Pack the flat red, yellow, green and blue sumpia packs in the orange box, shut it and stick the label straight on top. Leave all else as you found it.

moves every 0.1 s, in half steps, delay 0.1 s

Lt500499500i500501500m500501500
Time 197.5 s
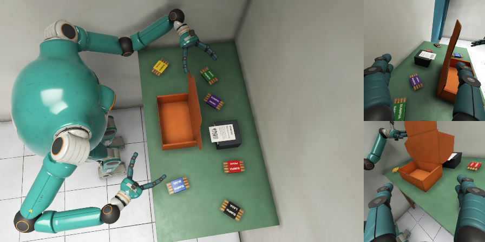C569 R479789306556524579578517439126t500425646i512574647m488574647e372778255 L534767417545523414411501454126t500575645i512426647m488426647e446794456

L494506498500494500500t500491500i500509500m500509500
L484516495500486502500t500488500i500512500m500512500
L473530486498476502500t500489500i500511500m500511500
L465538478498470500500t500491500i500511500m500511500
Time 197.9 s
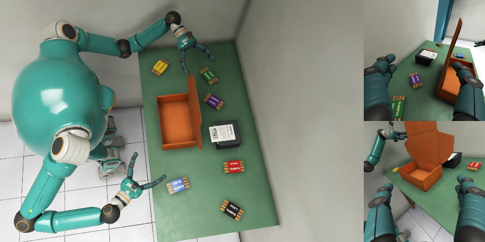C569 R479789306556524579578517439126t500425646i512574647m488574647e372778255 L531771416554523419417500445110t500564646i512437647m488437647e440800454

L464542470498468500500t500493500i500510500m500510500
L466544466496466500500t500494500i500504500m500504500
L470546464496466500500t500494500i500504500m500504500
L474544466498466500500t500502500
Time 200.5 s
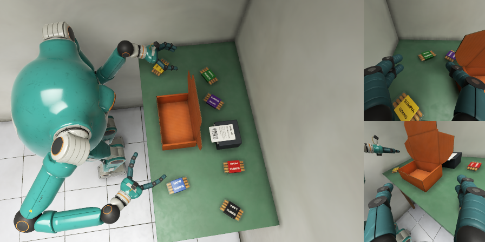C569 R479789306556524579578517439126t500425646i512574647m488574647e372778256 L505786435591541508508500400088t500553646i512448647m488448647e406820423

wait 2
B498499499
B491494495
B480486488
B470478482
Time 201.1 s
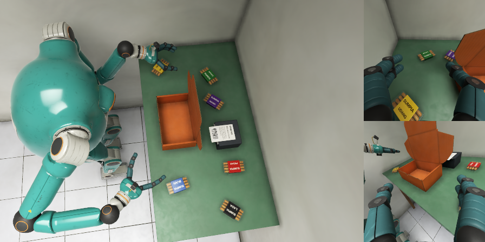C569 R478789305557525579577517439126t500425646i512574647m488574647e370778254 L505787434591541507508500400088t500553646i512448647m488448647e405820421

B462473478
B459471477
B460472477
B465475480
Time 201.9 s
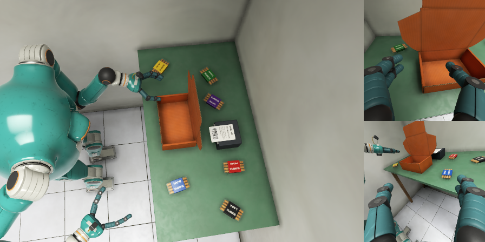C569 R447789269565524572570517431126t500425646i512574647m488574647e335778232 L488786394591541497496500400088t500554646i512448647m488448647e388820394

hold
hold
hold
hold
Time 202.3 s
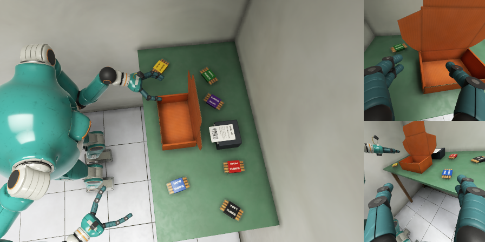C569 R448789270565524572570517431126t500425646i512574647m488574647e335778232 L489786395591541497496500400088t500554646i512448647m488448647e388820395

hold
L519510519500504500500
L538522538502510502500
L549534555504514502500
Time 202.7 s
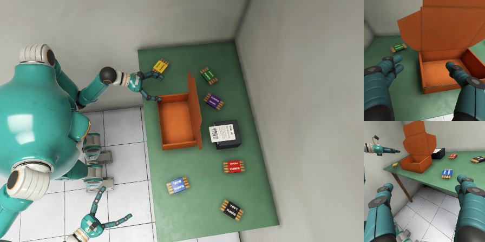C569 R448789270565524572570517431126t500425646i512574647m488574647e335778232 L490787397591541496495500400088t500554646i512448647m488448647e389820396

L554540565504516502500
L556542569502516502500
L558540571504516502500
L562536570506518502500
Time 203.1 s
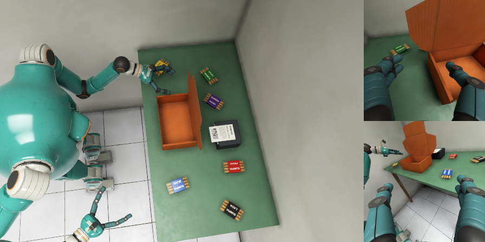C569 R448789270565524572570517431126t500425646i512574647m488574647e335778232 L503797411589543485482503402088t500554646i512448647m488448647e395818415

L566532566506516504500
L573530558506514506500
L579530551508512508500
L583528547509510511500
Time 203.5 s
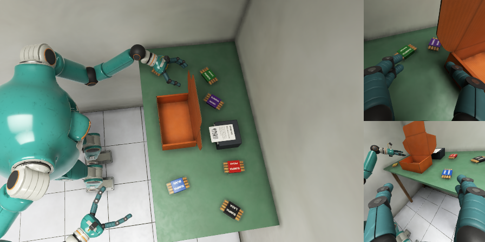C569 R448789270565524572570517431126t500425646i512574647m488574647e335778232 L516804423585547477471506404088t500554646i512448647m488448647e403813426

L582524543509510511500
L582502543508514508500
L578480543508518506500
L560482530506518504500
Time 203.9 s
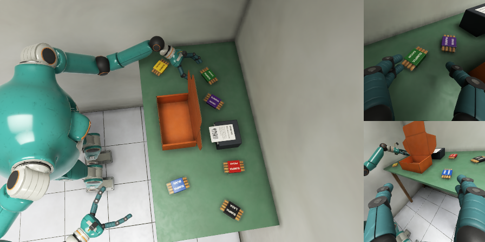C569 R448789270565524572570517431126t500425646i512574647m488574647e335778232 L535808433579554472461509408088t500554646i512448647m488448647e420800434

L539502514504514502500
L524508505504508502500
L514504503
hold
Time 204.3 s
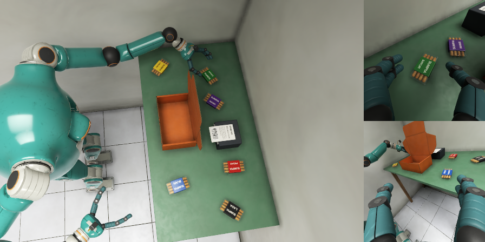C569 R448789270565524572570517431126t500425646i512574647m488574647e335778232 L545806437575557465451511413088t500554646i512448647m488448647e431788437

L502502500500502500500
hold
hold
L510528495
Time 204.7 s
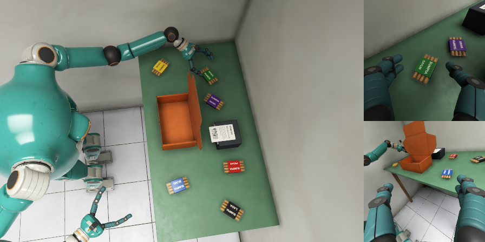C569 R448789270565524572570517431126t500425646i512574647m488574647e335778232 L546806437574557465450512414088t500554646i512448647m488448647e432786437

L521556489t500497500i500502500m500502500
L529566484t500495500
L531560486t500496500
L521552489t500498500
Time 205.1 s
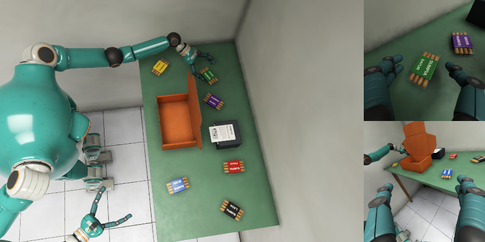C569 R448789270565524572570517431126t500425646i512574647m488574647e335778232 L550818435574557464450511414084t500550646i512449647m488449647e437783433

L508540494t500496500i500503500m500503500
L502522500t500501500i500501500m500501500
Lt500498500i500503500m500503500
L500506500502500502500t500493500i500506500m500506500
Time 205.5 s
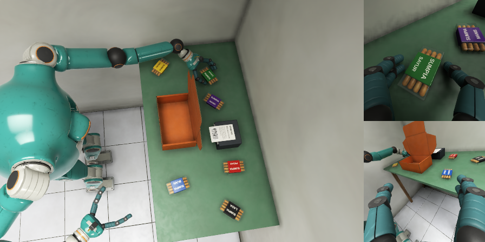C569 R448789270565524572570517431126t500425646i512574647m488574647e335778232 L552824434574557464450511414081t500549646i512451647m488451647e439781431

Lt500495500i500505500m500505500
L500506502t500492500i500506500m500506500
Lt500492500i500506500m500506500
Lt500491500i500506500m500506500
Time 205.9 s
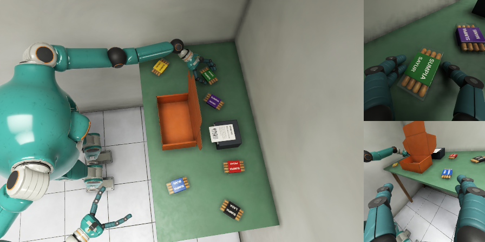C569 R448789269565524572570517431126t500425646i512574647m488574647e335778232 L552824433574557464450511414071t500545645i512457647m488457647e439780431

Lt500490499i500507499m500507499
Lt500490499i500507499m500508499
Lt500490499i500507499m500508499
Lt500491499i500506499m500509499
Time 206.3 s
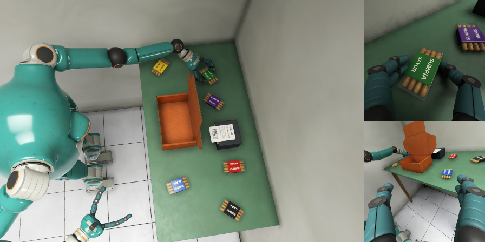C569 R448789269565524572570517431126t500425646i512574647m488574647e335778232 L553824433574557464450511414058t500538645i512465646m488461646e439780431

Lt500491499i500505500m500510499
Lt500491499
Lt500490499i500503500m500511499
L498500502
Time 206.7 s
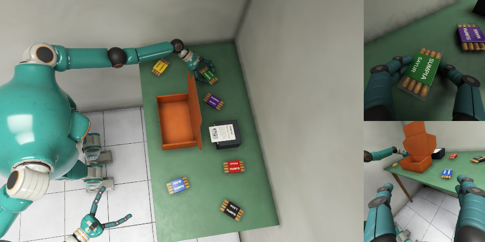C569 R448789269565524572570517431126t500425646i512574647m488574647e335778232 L553824434574557464450511414055t500538645i512470646m488461646e439780431

L494478506
L486450507500498500500
L472436506500492500500
L458440502500484500500
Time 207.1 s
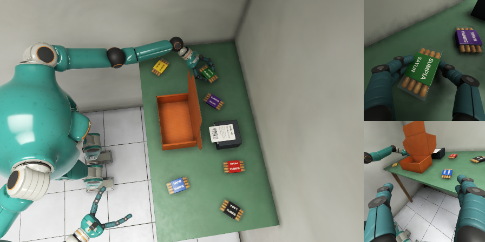C569 R448789270565524572570517431126t500425646i512574647m488574647e335778232 L551819435574557465451511414053t500536645i512471646m488461647e437783433

L442454497500480500500
L422476489498476500500
L407490485498474500500
L397492476498476500500
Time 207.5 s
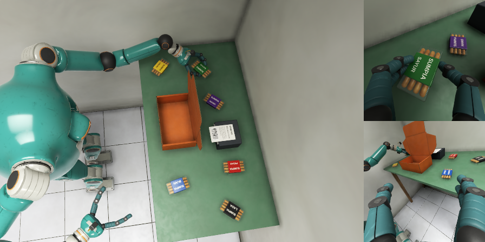C569 R448789270565524572570517431126t500425646i512574647m488574647e335778232 L536810434579558479467511406053t500536645i512471646m488461647e418802434

L396488464498476500500
L403480452498478500500
L411472443500478500500
L420466433500478502500
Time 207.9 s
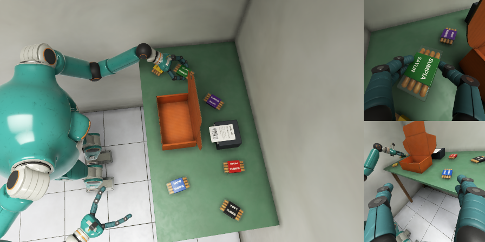C569 R448789270565524572570517431126t500425646i512574647m488574647e335778232 L516807428581558491482510402053t500536645i512471646m488461647e405811428

L432462424500478504500
L449462415500472506500
L469464406500468508500
L496470400499466512500
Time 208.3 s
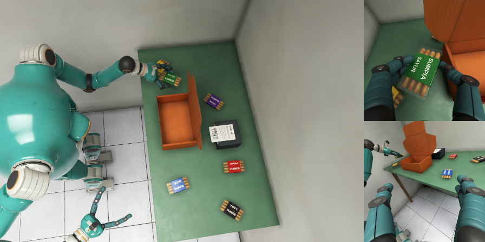C569 R448789270565524572570517431126t500425646i512574647m488574647e335778232 L500799413580560507501510400053t500536645i512471646m488461647e401817414

L516476395499468512500e569468410
L524478391499474510500e565460418
L528480393499478510500e557456419
L528484393498482508500e549452423
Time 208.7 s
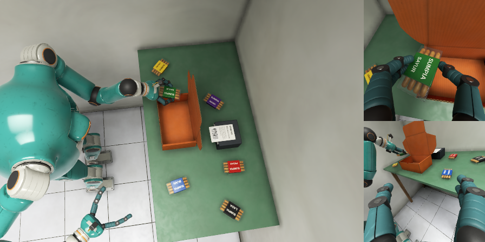C569 R448789270565524572570517431126t500425646i512574647m488574647e335778232 L501794391571566524524510403053t500536645i512471646m488461647e414811394

L526494399498486506500
L519508423500488506500
L513518451500490504500
L508514474498494502500
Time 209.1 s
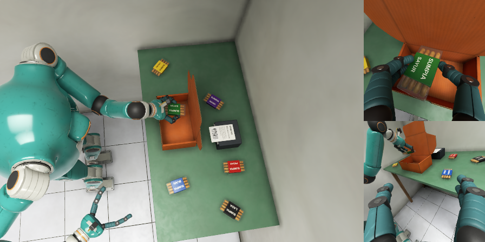C569 R448789269565524572570517431126t500425646i512574647m488574647e335778232 L507793369563570533536511407053t500536645i512471646m488461647e422801378

L503508488498496500500
L502502496
hold
L500500500
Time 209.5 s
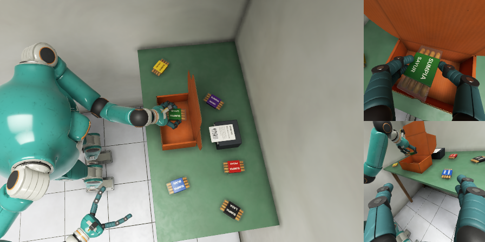C569 R448789270565524572570517431126t500425646i512574647m488574647e335778232 L507794366562571534538511408053t500536645i512471646m488461647e422800376

hold
hold
L504530500498500504500
L508560500498500508500
L510576501498500508500e485516511
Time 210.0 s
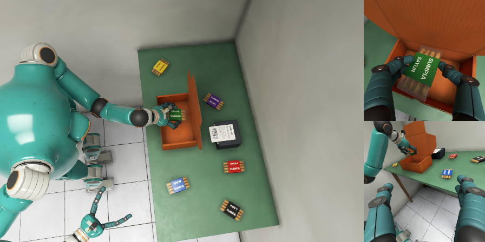C569 R448789270565524572570517431126t500425646i512574647m488574647e335778232 L508797366561571534538510408053t500536645i512471646m488461647e421801376

L510578499496500508500e493516524
L510570501496500506500e498514530
L510558503e497510522
L508550502498500502500e493508512
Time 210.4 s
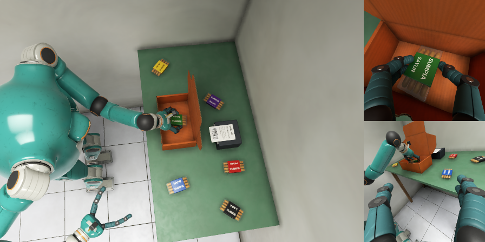C569 R448789270565524572570517431126t500425646i512574647m488574647e335778232 L510815366557576532538510408053t500536645i512471646m488461647e419805382

L506544500t500493499m500509499
L504528500t500498500m500503500
Lt500501500i500499500m500499500
Lt500503500i500497500m500497500
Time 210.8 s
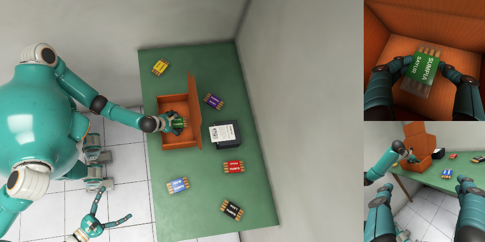C569 R448789270565524572570517431126t500425646i512574647m488574647e335778232 L512823366557576531538510408053t500536645i512471646m488461647e418805382

Lt500504500i500496500m500496500
Lt500505500i500495500m500495500
L500500500500500502500t500508500i500489501
Lt500508500i500490501m500499500
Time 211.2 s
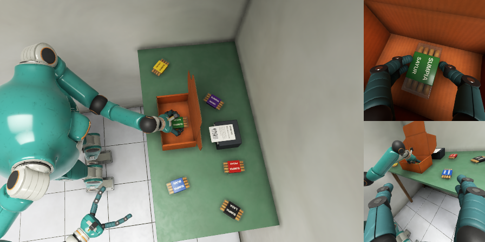C569 R448789270565524572570517431126t500425646i512574647m488574647e335778232 L511822366556576531538510408060t500540645i512467646m488457647e418805382

Lt500507500i500492501m500501500
Lt500505500i500496500
hold
hold
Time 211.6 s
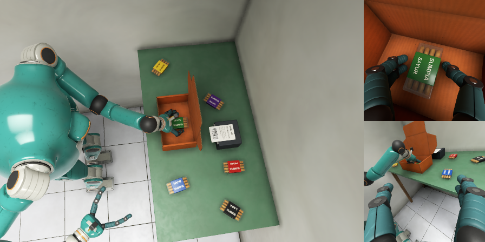C569 R448789270565524572570517431126t500425646i512574647m488574647e335778232 L511822366556577531538510408071t500546645i512458647m488457647e418805382

Li500499500
Lt500501500
hold
R506502500t500504500i500496500m500496500 L500498500t500499500
R530514504496500502500t500512500i500488500m500488500 L496476500502500498500
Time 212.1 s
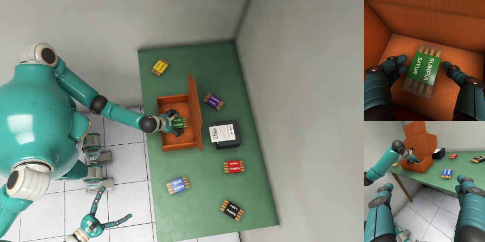C569 R448789270565524572570517431126t500425646i512574647m488574647e336779232 L511822366556577531538510408073t500547645i512457647m488457647e418805382

R558526505490502503500 L494450500t500498500
R580536505484502503500t500510499i500489499m500489499 L490436497502500496500t500498500
R592540507482504503500t500507499i500490499m500490499 L488432497502500494500t500503500i500494500m500495500
R581530515482510505500t500506500i500489500m500489500 L488436497504500494500t500504500e512490499
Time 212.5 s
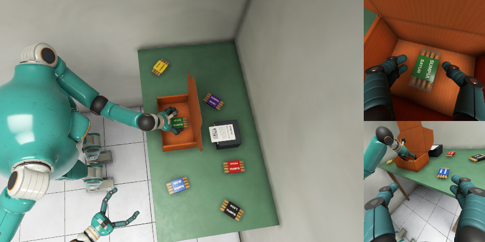C569 R459795270565530570569514429107t500437646i512561647m488561647e347780224 L510813366557575532538510408071t500546645i512457647m488457647e419804381

R567514522482514505500t500506500i500495500m500495500e580452439 L488440497504500494500e514490501
R559506525484514503500t500506500i500494500m500494500e581448445 L488444499504500494500e512490499
R562504530484514501500t500507500i500495500m500495500e579502479 L489454517502498494500e508496506
R570506528484518503500t500499500i500496500m500496500 L489468543502498494500
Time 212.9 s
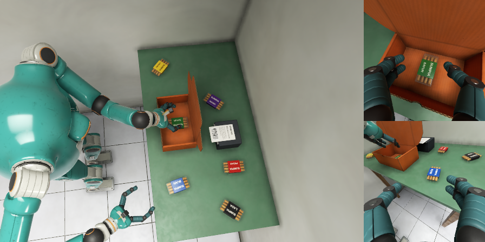C569 R475800274569541559563506423091t500444646i512552647m488552647e366772211 L507800366561572534538511408080t500549645i512452647m488452647e422802380

R576506528484522503500t500499500 L490482562502496496500
R582504539480524505500t500503500 L491502580504496496500
R585506549476524507500t500505500 L493518594504494496500e479528557
R571516546478522507500t500508500i500494500m500494500 L488516601504492496500e479526559
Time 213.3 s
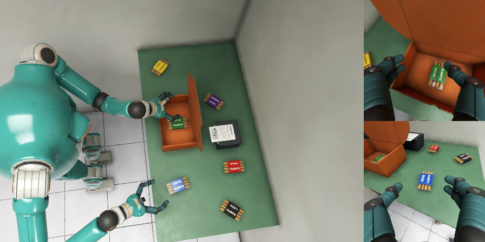C569 R492802282575550543551496414086t500446646i512549647m488549647e387789218 L505795379563569537541511409080t500549645i512452647m488452647e421805387

R550526535484516505500t500515500i500487500m500487500 L482502603502490496500e481522555
R523522515t500502500i500498500m500498500 L476498601502492498500e481518553
R506506502498502500500t500497500i500504500m500504500 L474498601502494500500e479516553
R500500500 L474506601e473516553
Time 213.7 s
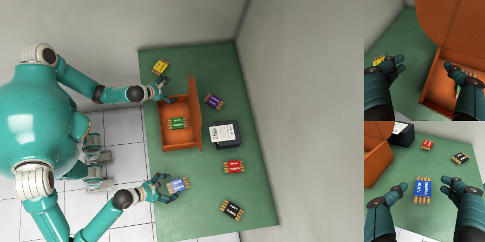C569 R503806289577557528542487410066t500458646i512541647m488541647e404798227 L502797401562567542546512412080t500549645i512452647m488452647e416810399

L478514597500496500500e467516552
L483512579
L489506555
L492504534502498500500
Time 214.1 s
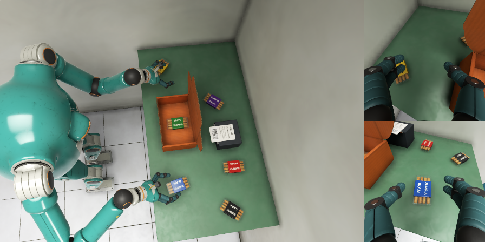C569 R503806289577557527541487410079t500451646i512547647m488547647e404798228 L496799423561566543548512413080t500549645i512452647m488452647e409813411

L495502518
hold
hold
hold
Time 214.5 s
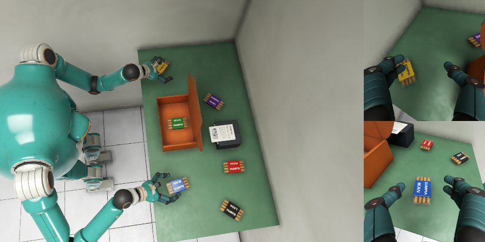C569 R503806289577557527542487410079t500451646i512548647m488548647e404798228 L496800427561566544549513414080t500549645i512452647m488452647e408814412

R508526504
R518552509500498500500t500501500
R525562513t500505500i500497500m500497500
R529556512500498500500t500504500
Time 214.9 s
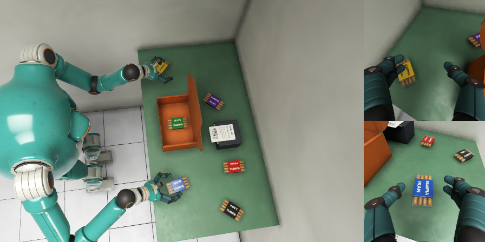C569 R506814290577557528542487410079t500452646i512548647m488548647e404800230 L496800426561566544549513414080t500549645i512452647m488452647e408814412

R520548507i500498500m500498500
R510538505t500505500i500496500m500496500
R502522502t500499500i500499500m500499500 L500500500
R500506500t500503500i500495500m500495500
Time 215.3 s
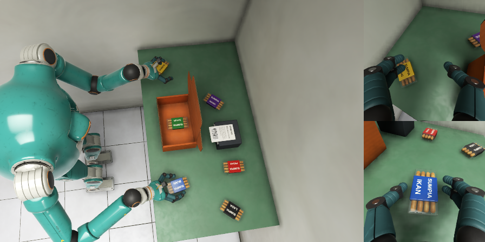C569 R509823292577557529543487411071t500457646i512544647m488544647e404804234 L496800426561566544549513414080t500549645i512452647m488452647e408814412

Rt500499500i500499500m500499500
Rt500504500i500496500m500496500
Rt500511500i500489500m500489500
Rt500512500i500488500m500488500
Rt500501500i500499500m500499500
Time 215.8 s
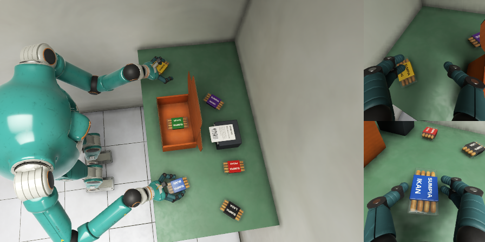C569 R509823291577557528543487411063t500460646i512540647m488540647e404804234 L496800426561566544549513414080t500549645i512452647m488452647e408814412

Rt500504499i500497499m500497499
Rt500507498i500496499m500494499
Rt500510498i500492499m500491499
hold
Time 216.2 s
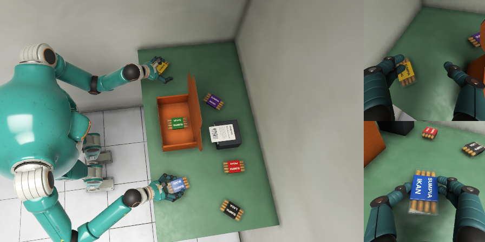C569 R509823292577557528543487411050t500466645i512532646m488535646e404804234 L496800426561566544549513414080t500549645i512452647m488452647e408814412

Rt500508499i500495500m500490499
Rt500508499m500489499
hold
R498496500t500508499i500498500m500488498
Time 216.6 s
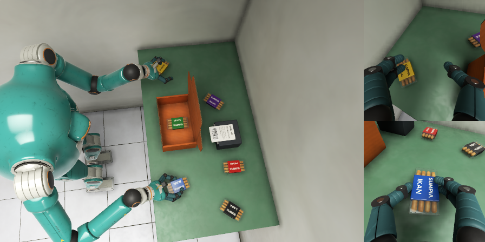C569 R509823292577557528543487411046t500468645i512526646m488536647e404804234 L496800426561566544549513414080t500549645i512452647m488452647e408814412

R492476498e505490486
R488450497e511482481
R490428507500502500500e527484490
R495416524500504502500e546490507
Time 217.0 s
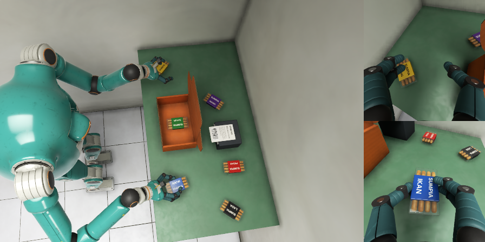C569 R508813292577557528542487410045t500468645i512525646m488536647e406801231 L496800426561566544549513414080t500549645i512452647m488452647e409814412

R497430554500506504500e566504534
R499448582498508504500e578516563
R500466598498508504500e579522581
R500472602500506502500e577518591
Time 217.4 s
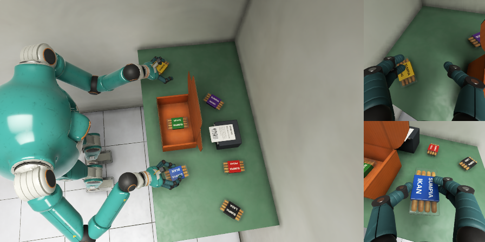C569 R507802305577559524538487409045t500468645i512525646m488536647e418803239 L496800426561566544549513414080t500549645i512452647m488452647e408814412

R498478602500506502500e571514594
R500478604500508504500e566506600
R500476604500508504500e560496604
R500478602500506504500e552490603
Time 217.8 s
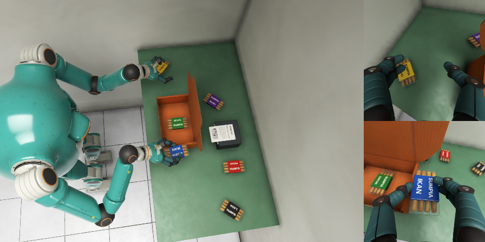C569 R507796330577561519533487406045t500468645i512525646m488536647e437805266 L496800426561566544549513414080t500549645i512452647m488452647e408813412

R498480602500506504500e546486603
R498478602500506502500e540480603
R500480604500508502500e532474602
R500488598500508504500e522472595
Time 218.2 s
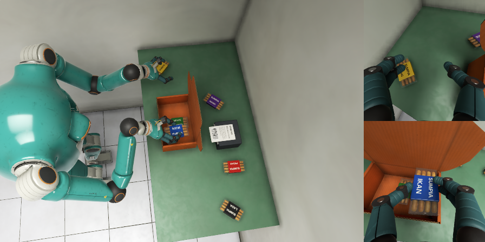C569 R507792350577563515529487405045t500468645i512525646m488536647e444802283 L496800426561566544549513414080t500549645i512452647m488452647e408814412

R500502574500506504500e510482569
R499518546500504502500
R499518524
R499510512
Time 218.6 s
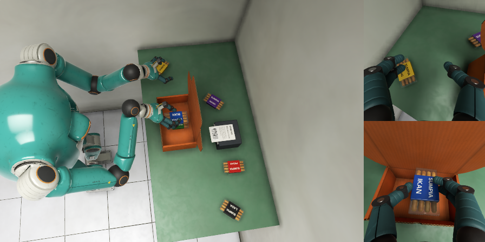C569 R507794365576564511525487404045t500468645i512525646m488536647e447798299 L496800426561566544549513414080t500549645i512452647m488452647e408814412

R500504506
hold
R500500500500502500500
hold
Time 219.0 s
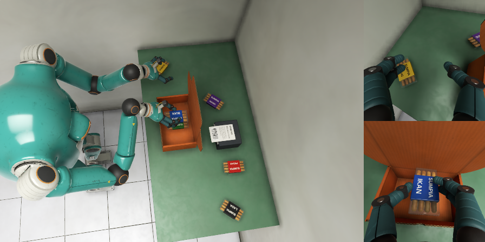C569 R507794365576564511525487404045t500468645i512525646m488536647e447799300 L496800426561566544549513414080t500549645i512452647m488452647e408814412

hold
R504526502500500504500
R510552507500500508500
R512566509500498508500e488512493
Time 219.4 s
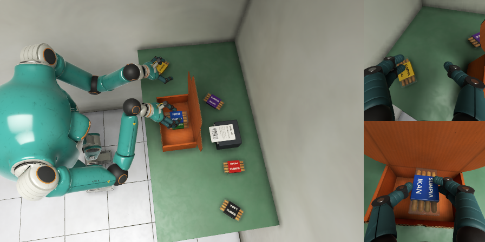C569 R508800366574566510524488404045t500468645i512525646m488536647e445800300 L496800426561566544549513414080t500549645i512452647m488452647e408814412

R512566507500498508500e490510491
R510562503500500506500e488510493
R510550505500500504500
R510544503500500504500
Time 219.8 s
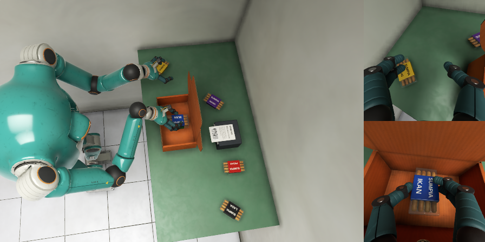C569 R510812367571569510525488404045t500468645i512525646m488536647e443802298 L496800426561566544549513414080t500549645i512452647m488452647e408814412

R508540500t500506499m500490499
R504524500t500502500m500497500
Rt500499500i500501500m500501500
Rt500498500i500502500m500502500
